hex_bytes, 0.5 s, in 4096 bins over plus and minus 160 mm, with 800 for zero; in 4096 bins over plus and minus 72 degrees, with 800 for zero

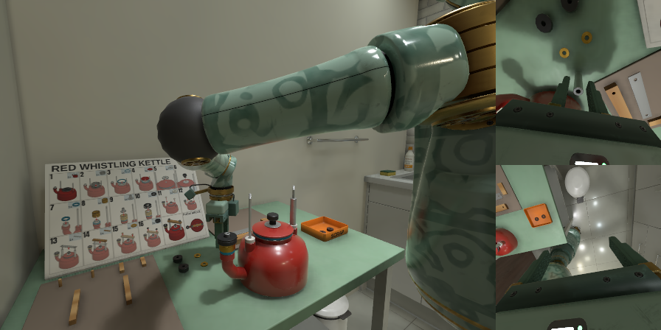R 499 -66 826, -2 100 2, 84 1 54, 110. L -72 289 588, 1 100 0, 21 0 98, 32. Base. Camera 345, 0 13 99, 100 0 0

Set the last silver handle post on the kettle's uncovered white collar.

8008008008008008000007FB803809800800800BB8800800800
